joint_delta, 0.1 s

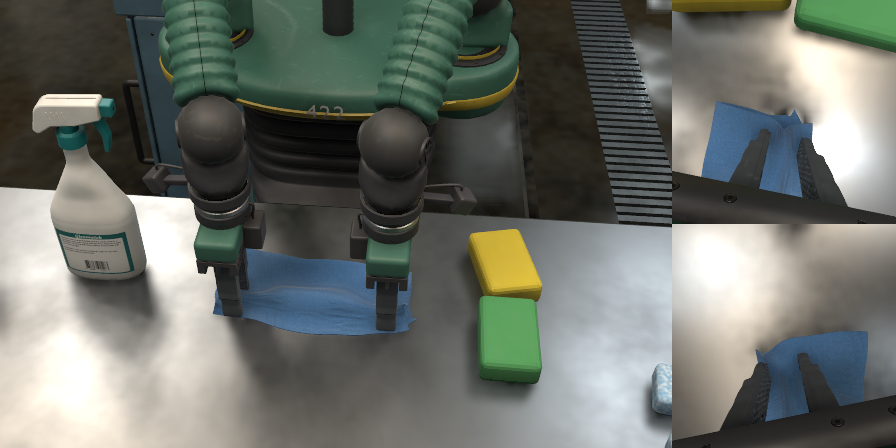R joints -12 37 3 96 -2 49 106, 508 -80 5, -2 0 -100, -100 0 2, 32. L joints 0 37 15 96 -12 49 -70, 512 112 5, -2 0 -100, 100 0 -2, 31. Torso joints 614. Base. Camera 1203 132 786, -73 -9 -68, -11 99 -1

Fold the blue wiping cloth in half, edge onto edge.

R497491499511499498504492 L501492501512501496501493 B500500500
